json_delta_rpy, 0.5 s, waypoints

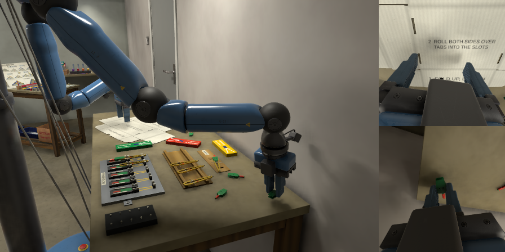R 511 -616 39, 19 4 -98, -21 98 -1, 19. L 400 286 57, 0 0 -100, 0 -100 0, 94. Base. Camera -37 -1020 441, 52 80 -31, 83 -55 -2

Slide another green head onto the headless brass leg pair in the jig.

{"right": {"position": {"x": -54.4, "y": 72.4, "z": 18.9}, "rotation": {"roll": -3.3, "pitch": 3.6, "yaw": 24.5}, "grip": 0.10}, "left": {"position": {"x": -0.3, "y": 0.4, "z": 0.0}}, "base": {"forward": -0.1, "left": -0.2, "turn_left": 0.0}}
